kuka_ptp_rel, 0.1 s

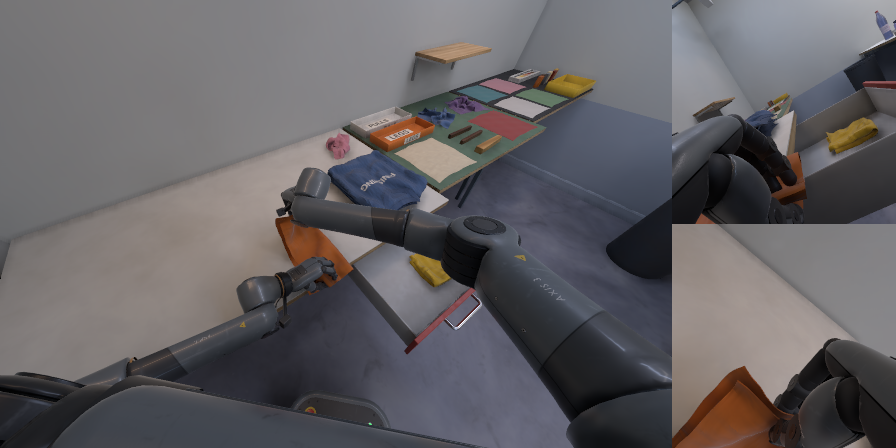R joints 73 9 -80 68 48 -46 44, 606 217 904, 3 3 -100, 73 68 4, 0, tips 14 37 124, 24 49 124, 6 50 125, -13 47 121. L joints -7 49 -44 115 15 -6 23, 448 85 809, 30 -44 -85, -68 53 -51, 17, tips 17 -31 123, 25 -64 124, 6 -65 124, -14 -66 121. Torso joints 685. Base. Head 9 49. Camera 128 12 1438, 65 10 -75, 15 -99 0

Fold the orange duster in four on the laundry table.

R: GRIP(0.1)
L: PTP_REL {A1 -0.52, A2 -0.25, A3 0.19, A4 -0.44, A5 -0.20, A6 1.44, A7 -0.46}
L: GRIP(11.4)
L: SET_thumb({thumb_x -0.3, thumb_y -4.1, thumb_z -0.8})
L: SET_index({index_x 0.3, index_y 1.7, index_z -0.4})
L: SET_middle({middle_x 0.0, middle_y 1.8, middle_z 0.3})
